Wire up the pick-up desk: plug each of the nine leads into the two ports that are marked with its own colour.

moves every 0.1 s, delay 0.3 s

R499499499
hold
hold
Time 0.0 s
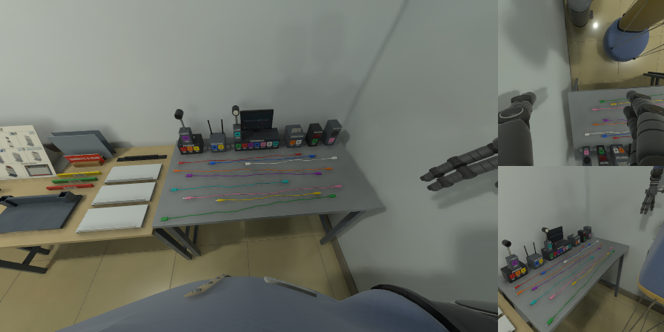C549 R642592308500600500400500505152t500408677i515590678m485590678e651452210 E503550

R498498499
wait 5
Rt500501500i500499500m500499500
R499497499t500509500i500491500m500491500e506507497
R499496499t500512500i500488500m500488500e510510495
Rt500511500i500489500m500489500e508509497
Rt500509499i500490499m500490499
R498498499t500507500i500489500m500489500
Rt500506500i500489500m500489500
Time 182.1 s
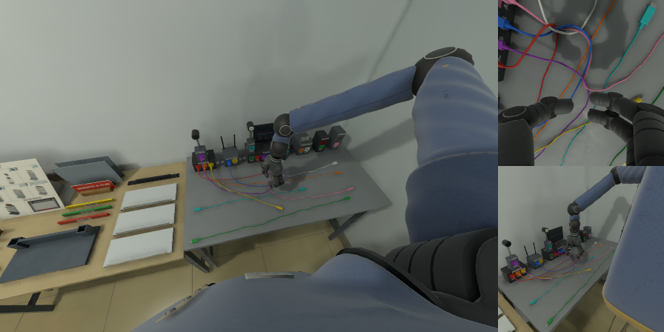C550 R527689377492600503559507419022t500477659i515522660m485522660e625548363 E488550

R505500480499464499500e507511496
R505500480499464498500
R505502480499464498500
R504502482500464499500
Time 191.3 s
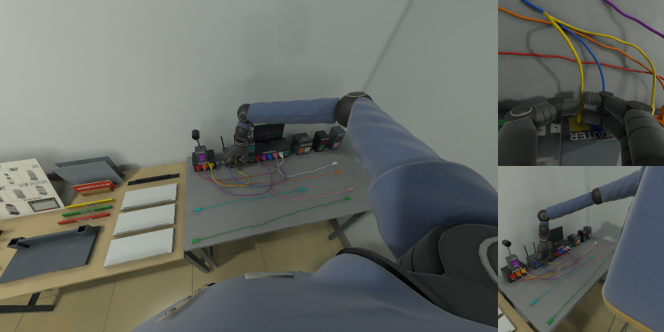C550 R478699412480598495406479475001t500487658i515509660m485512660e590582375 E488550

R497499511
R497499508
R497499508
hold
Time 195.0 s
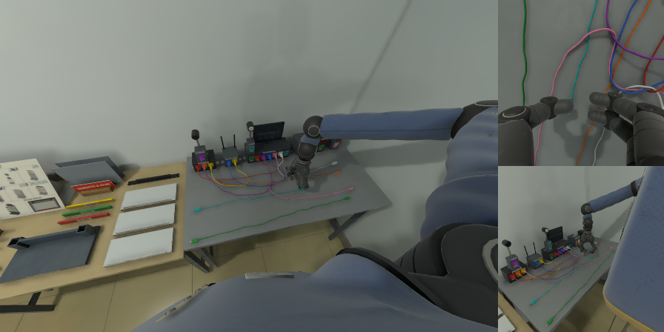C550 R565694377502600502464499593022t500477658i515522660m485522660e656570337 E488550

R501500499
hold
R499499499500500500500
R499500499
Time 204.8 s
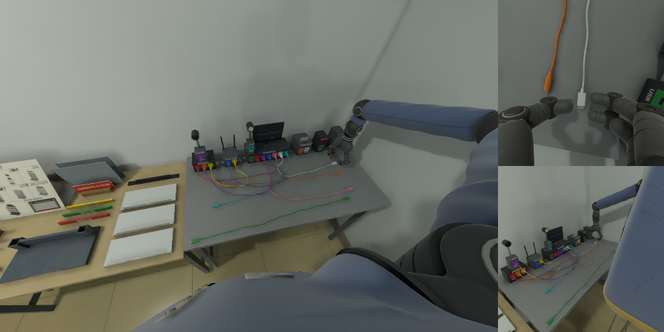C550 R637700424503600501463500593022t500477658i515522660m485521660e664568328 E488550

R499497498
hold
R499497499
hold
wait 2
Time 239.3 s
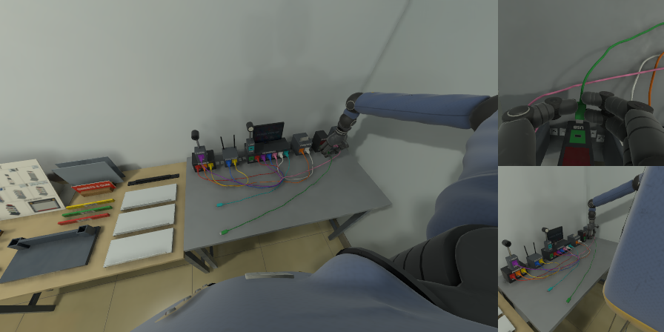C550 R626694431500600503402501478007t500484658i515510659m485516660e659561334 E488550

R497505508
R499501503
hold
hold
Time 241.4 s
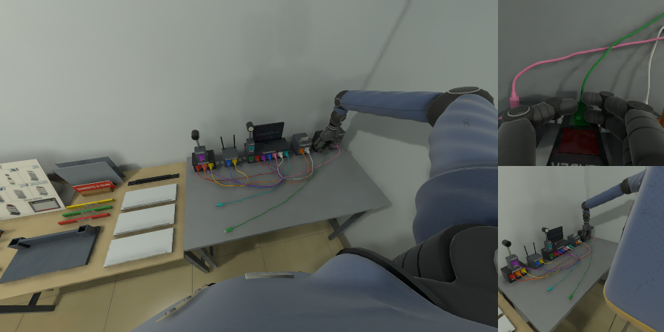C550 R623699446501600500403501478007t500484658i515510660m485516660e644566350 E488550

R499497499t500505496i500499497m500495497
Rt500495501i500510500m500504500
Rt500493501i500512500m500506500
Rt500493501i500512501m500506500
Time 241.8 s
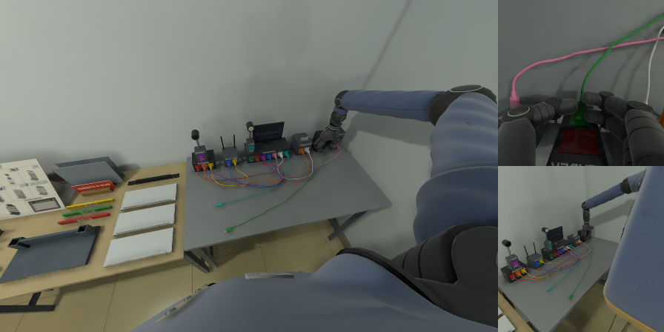C550 R623699445501600500403501478007t500484658i515510660m485516660e644565349 E488550

R499498498i500506501m500505500
Rt500499500
hold
Ri500499500m500499500
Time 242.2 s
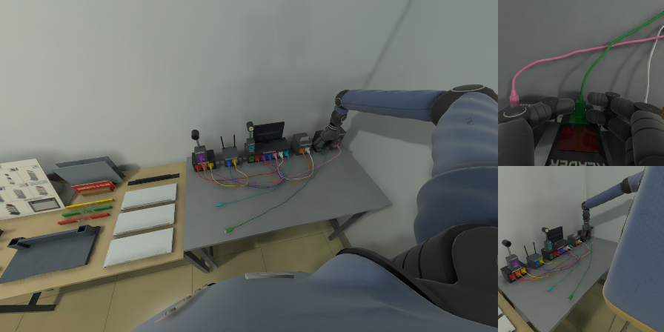C550 R623699445501600500403501478020t500478659i515520660m485520660e644564348 E488550

R499498498
hold
R500498498
R500498498
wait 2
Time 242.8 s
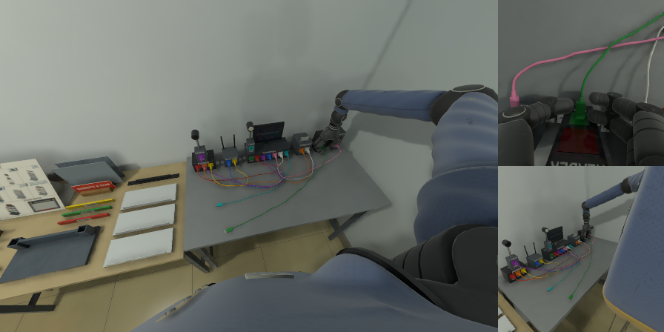C550 R623699445501600500403501478022t500477659i515521660m485522660e645564348 E488550

R499493498
R500488495
R502481484
R504477471
R497478459500497501500
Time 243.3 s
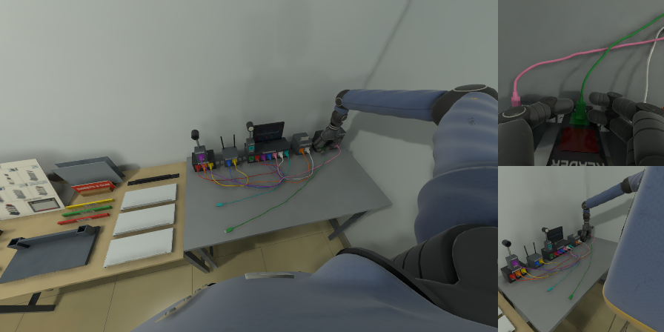C550 R623697444501600500403501478022t500477659i515521660m485522660e645564348 E488550

R485484451500493501500
R468491450500488501500e519493481
R453496453499484500500
R444499456499482500500
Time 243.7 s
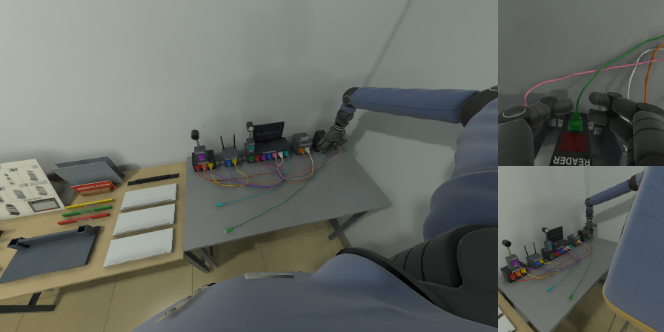C550 R623690432501600501403501475022t500477659i515521660m485522660e655560339 E488550

R444500458499481501500
R444499457499481501500
R443499457499481501500e495501506
R443499457500481501500e491501510
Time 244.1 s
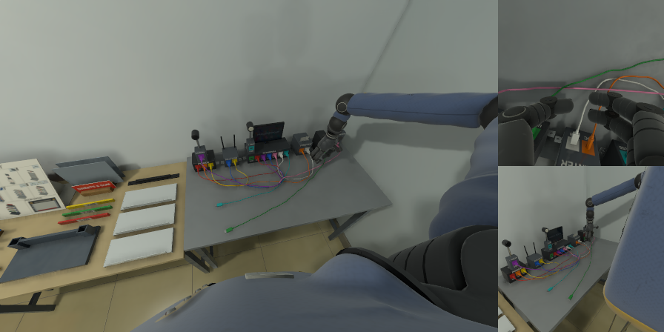C550 R604689413501600501411502454022t500477659i515521660m485522660e661558332 E488550

R443499458500481501500e488501514
R444500458499482501500e484503517
R444501457499482501500e483506518
R443498458499482501500e480503521
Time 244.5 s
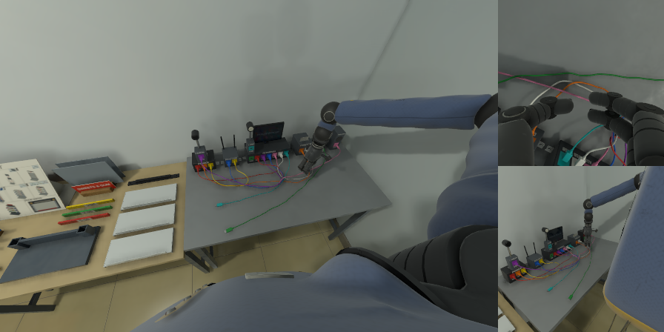C550 R581689396500600502427501432022t500477659i515521660m485522660e660559334 E488550

R444500457499482501500e476507523
R444498458499482501500e470507526
R445500458499482501500e466506528
R445500459500482501500
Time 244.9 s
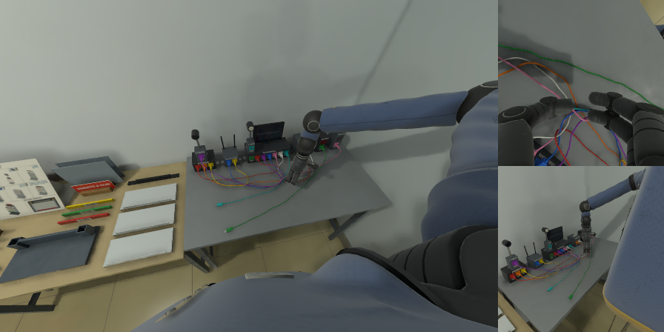C550 R558689379499600502447501415022t500477659i515521660m485522660e652559342 E488550

R445499459500482501500
R445499458499482501500
R445499458499482500500e447508532
R445499458500482500500
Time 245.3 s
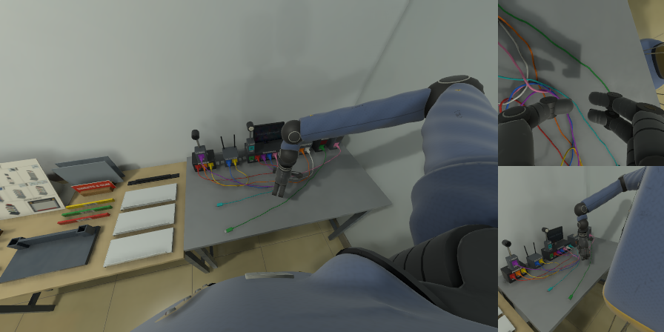C550 R535689362498600501471501404022t500477659i515521660m485522660e638561355 E488550

R443499458500481501500
R444500458499482501500e435513524
R445500458499482501500e431512521
R446505459500481501500e428515517
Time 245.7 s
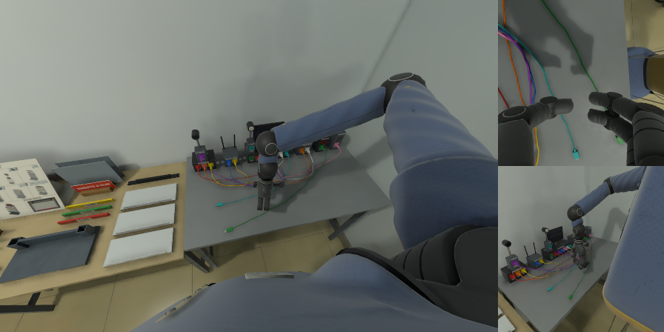C550 R512689345498600501497501400022t500477659i515521660m485522660e614565369 E488550

R450511462500482501500e432516512
R458516468499484500500e436506509
R467519474499487500500e448502506
R478517483500491501500e468506501
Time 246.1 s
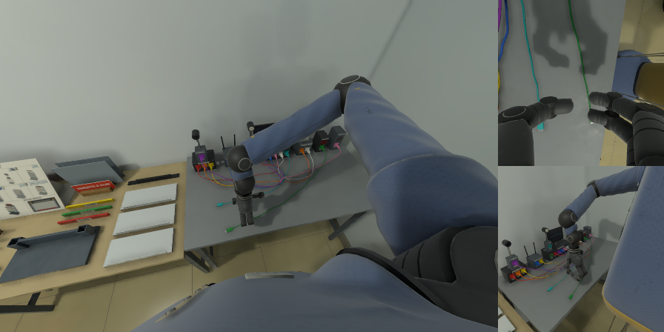C550 R490691328497600500523500403022t500477659i515521660m485522660e584570379 E488550

R487512490500495501500
R495505495
hold
hold
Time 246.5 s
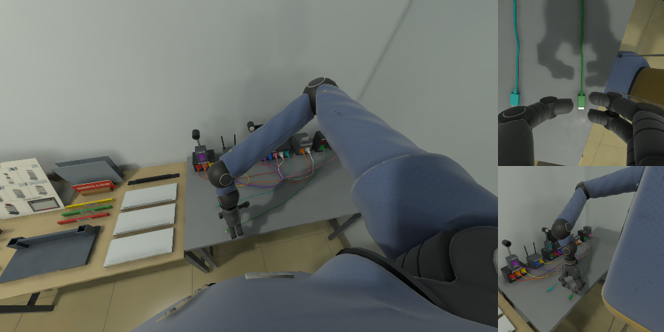C550 R478699319497600499539500408022t500477659i515521660m485522660e561573382 E488550

R499499499
hold
hold
hold
R499500500500499500500
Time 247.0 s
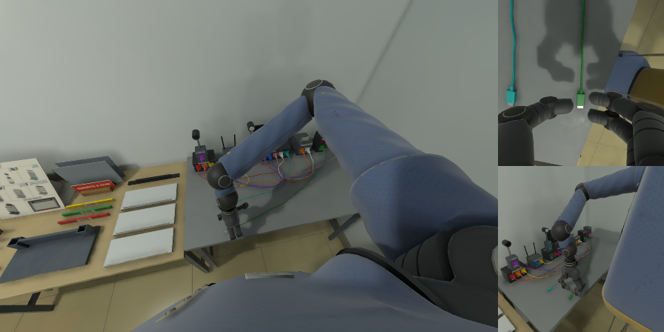C550 R477699319497600499540500408022t500477659i515521660m485522660e559575381 E488550

hold
hold
R500499499
hold
R500505498501500501500
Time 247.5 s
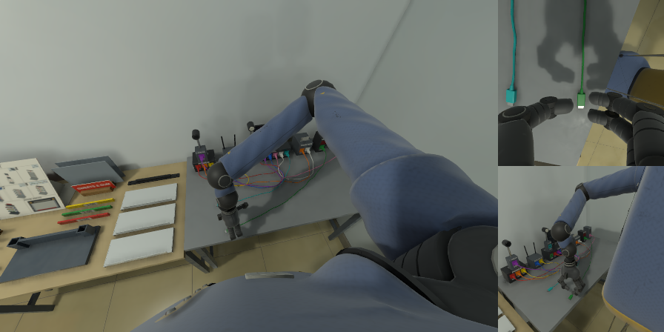C550 R477700319497600498541500409022t500477659i515521660m485522660e559575381 E488550

R499515498502499503500
R500523498502498504500
R500523498502498503500
R500518498501499502500t500505499i500495500m500495500
R499511498
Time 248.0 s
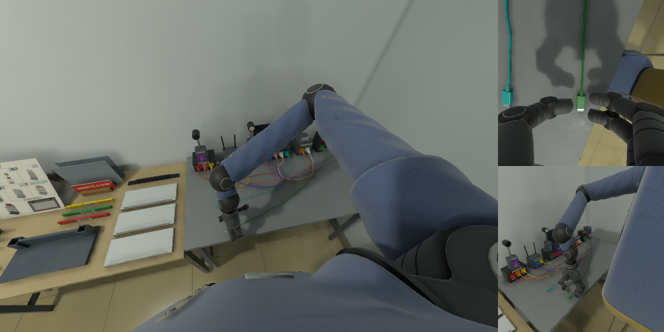C550 R477704319494600500542502409022t500477659i515521660m485522660e560578381 E488550

R499506499t500505500i500495500
Rt500503500i500497501m500495500
Rt500498500i500497502m500500501
Rm500501500
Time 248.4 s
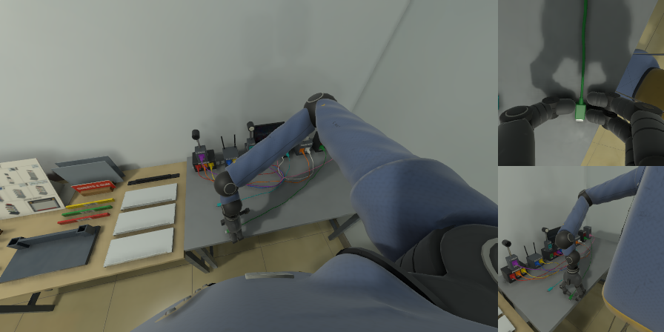C550 R477711318492600501543504410015t500481658i515517658m485518660e563585379 E488550

Ri500497502m500501500
Ri500497502
hold
Ri500498502
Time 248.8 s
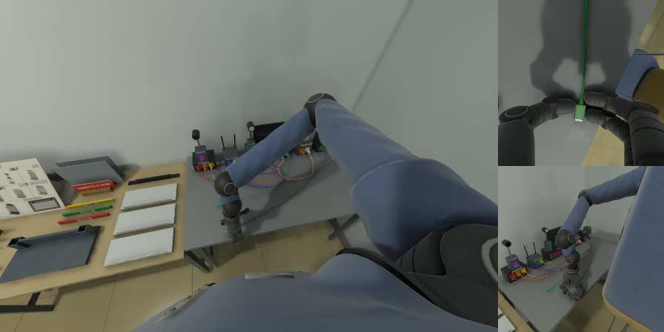C550 R477711318492600500543504410013t500480658i515514658m485517660e563585379 E488550

Ri500498502
Ri500498502
Ri500498502
Rt500501500i500502502
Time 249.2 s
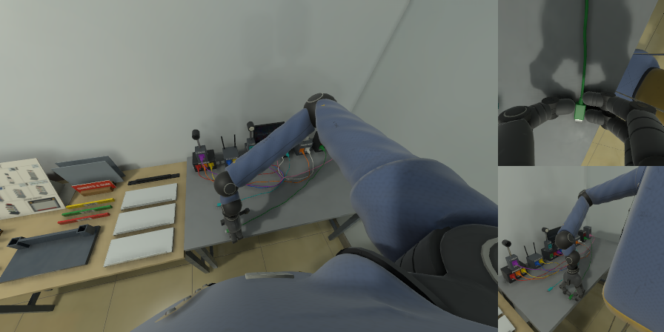C550 R477711318492600501543504410012t500480658i515511658m485517659e563585380 E488550

Rt500509497i500497499m500494498
R499500500t500516492i500491496m500488494
R499497500t500521488i500486493m500483492
R500488502501503500500i500485493m500484492
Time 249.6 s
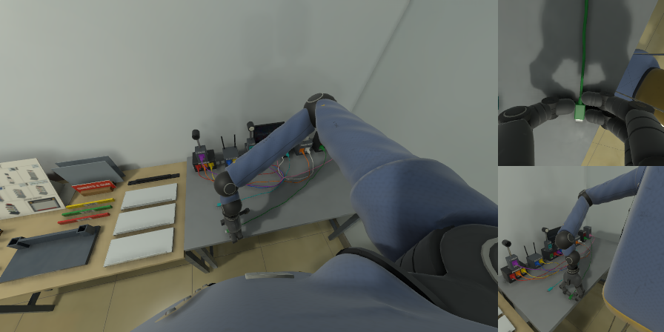C550 R477711318492600501543504410012t500480658i515510658m485517659e563585379 E488550

R501475504501508500500t500519488i500485492m500483492e504481504
R503464510501515501500t500520488i500484491m500483491e509471504
R506460517501521500500m500482491
R510466529501527500500t500520487i500483491
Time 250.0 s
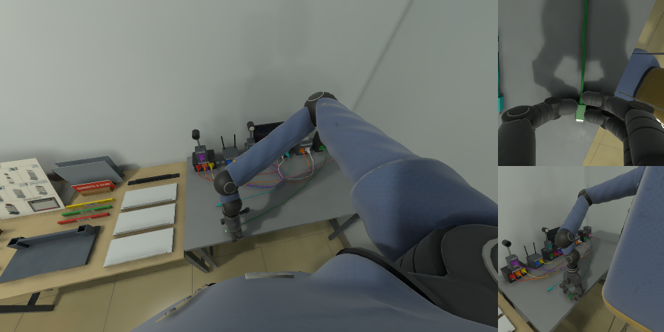C550 R478708319492600502540505408007t500483658i515510659m485516659e563584379 E488550

R514477542501531500500
R517489551501533499500
R520495558502534499500e538485496
R520498560502533499500e536488495
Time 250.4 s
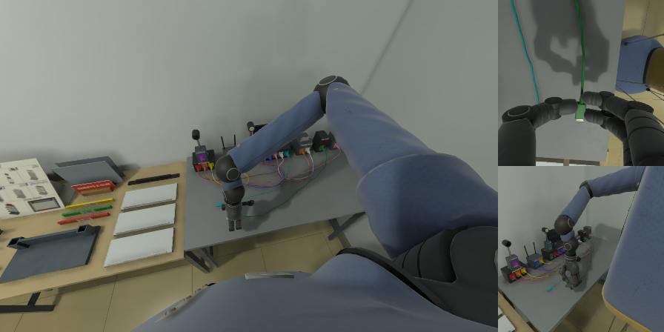C550 R481694329492600505508506401007t500484658i515510660m485516660e569572381 E488550

R520497561502533499500e531490494
R521498562502534499500e528492494
R521498561502533498500
R521498560502533498500
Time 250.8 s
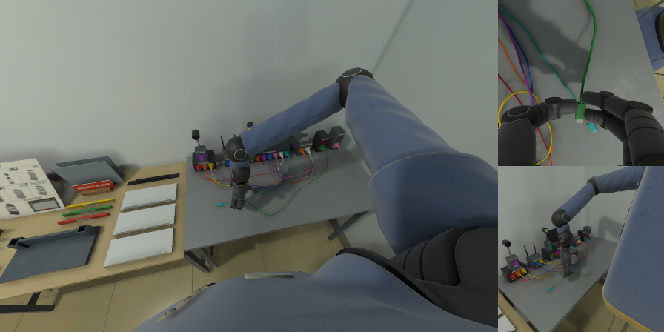C550 R489692353497600509461507408007t500484658i515510660m485516660e583565379 E488550

R520498560502533498500
R519499559502532498500e506494499
R518500560502532498500e497485502
R514503557502527499500e491488503
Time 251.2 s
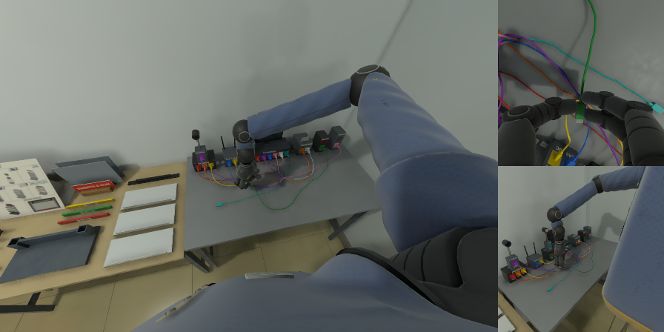C550 R499691379504599510423510437007t500484658i515510660m485516660e592563377 E488550

R507507545501517499500e489499503
R502510535501508499500
R498511526
R497510519
